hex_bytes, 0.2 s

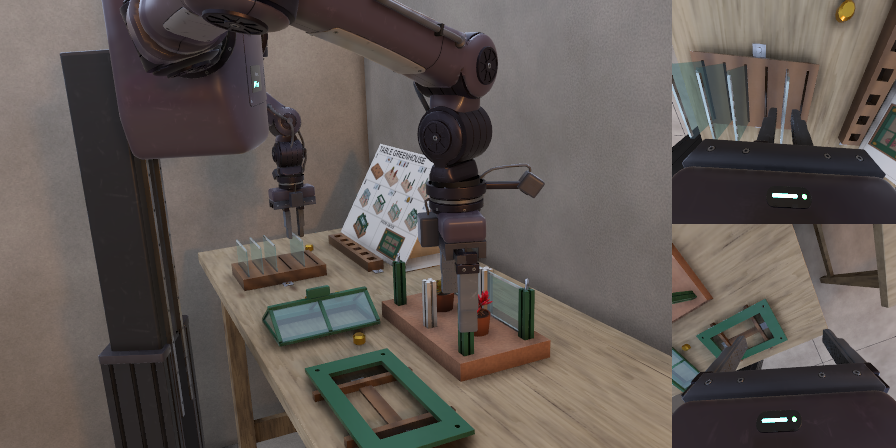R 131 308 723, 1 100 0, 0 0 -100, 110. L -136 446 1558, 0 100 -1, 93 1 37, 20. Base. Camera 1391, -2 27 96, 100 7 0

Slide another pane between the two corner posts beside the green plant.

8047FF8018008008000008048048B6800800800D19800800800
